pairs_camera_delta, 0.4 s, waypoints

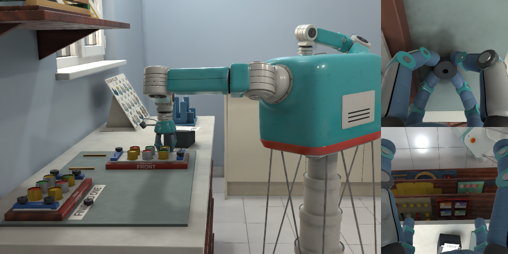R 480 -178 1832, 2 98 20, -77 14 -62, 126, tips 0 -73 123, 72 0 123, 0 72 123, -72 0 123. L -96 95 1706, 2 98 20, -66 -14 73, 21, tips 0 18 122, 17 0 122, 0 -16 121, -17 0 122. Base. Camera 457, -2 -98 -20

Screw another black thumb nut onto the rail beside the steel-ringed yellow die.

R: position x=+0 y=+0 z=+0 | L: position x=+3 y=-43 z=-14 grip=-15 thumb thumb_x=+0 thumb_y=-11 thumb_z=-6 index index_x=-17 index_y=+0 index_z=-9 middle middle_x=+0 middle_y=+16 middle_z=-8 ring ring_x=+17 ring_y=+0 ring_z=-9
